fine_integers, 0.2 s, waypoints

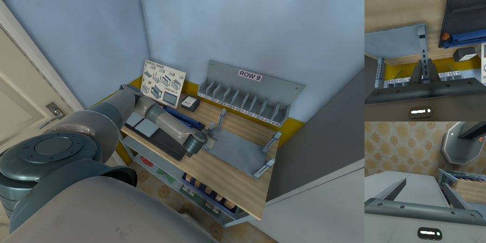R 360 -496 1041, 0 0 -100, 0 100 0, 128. L 587 173 939, 76 1 -65, -1 100 0, 19. Base. Head 34 49. Camera 119 43 1576, 54 37 -75, 56 -83 0
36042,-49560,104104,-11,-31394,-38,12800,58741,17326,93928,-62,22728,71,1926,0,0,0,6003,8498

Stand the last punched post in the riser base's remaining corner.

36032,-49548,104112,-13,-31409,-22,12800,58642,17345,93745,-96,22686,-1,26,1,-4,-2,5982,8501
